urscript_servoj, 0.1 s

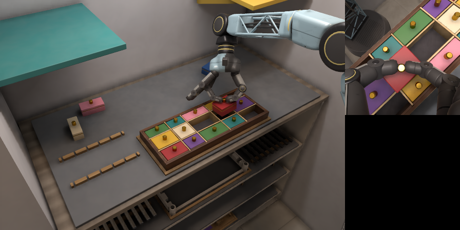R joints 27 39 8 73 16 101 -45, 690 -157 106, -37 51 -78, 89 45 -13, 9, tips 0 -19 156, 30 125 157, 0 13 159, -30 127 155. Torso joints 312. Camera 316 611 793, 46 -58 -67, -78 -63 0
servoj([0.4722, 0.6822, 0.1430, 1.2751, 0.2845, 1.7598, -0.7869])
rq_move(241)
set_thumb([0.000, -0.019, 0.156])
set_index([0.030, 0.125, 0.157])
set_middle([0.000, 0.013, 0.159])
set_ring([-0.030, 0.127, 0.155])
set_torso([0.312])

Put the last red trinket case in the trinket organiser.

servoj([0.4700, 0.6740, 0.1422, 1.2882, 0.2820, 1.7466, -0.7879])
rq_move(255)
set_thumb([0.000, -0.010, 0.152])
set_middle([0.000, -0.004, 0.150])
set_ring([-0.030, 0.128, 0.154])
